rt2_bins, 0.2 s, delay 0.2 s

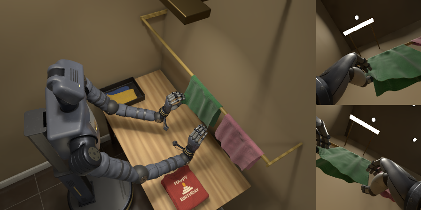R 677 -134 1150, 82 38 44, -42 -13 90, 47, tips 15 16 124, 22 77 125, 4 77 126, -12 78 122, -28 80 110. L 633 55 1191, 90 -7 43, 43 1 -90, 15, tips 15 -31 125, 21 -61 126, 4 -61 126, -12 -61 122, -28 -63 109. Base. Camera 199 -668 2248, 21 55 -81, 95 -30 4

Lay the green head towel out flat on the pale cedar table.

0 128 128 128 128 128 128 131 128 128 128 128 128 128 128 128 128 128 128 128 128 128 128 128 128 126 128 128 128 255 127 126 128 128 131 128 128 131 128 128 131 128 128 131 128 128 128 128
